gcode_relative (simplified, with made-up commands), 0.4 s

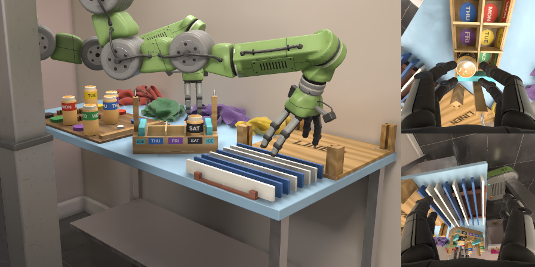R 289 -608 156, 11 33 -94, -95 31 0, 126, tips 18 -74 147, 18 74 147, -18 74 147, -18 -74 147. L 503 -158 146, 1 -2 -100, 80 60 0, 42, tips 18 29 147, 18 -29 147, -18 -29 147, -18 29 146. Base. Camera -864 -1131 532, 79 55 -27, 57 -82 0

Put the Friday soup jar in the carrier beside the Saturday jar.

T2 G91 G1 X19.5 Y72.0 Z15.9 A0.1 B0.2 C-0.2 S47.5
T2 M100 (thumb) 0.0 1.6 0.0
T2 M100 (index) 0.0 -1.6 0.0
T2 M100 (middle) 0.0 -1.6 0.0
T2 M100 (ring) 0.0 1.7 0.0
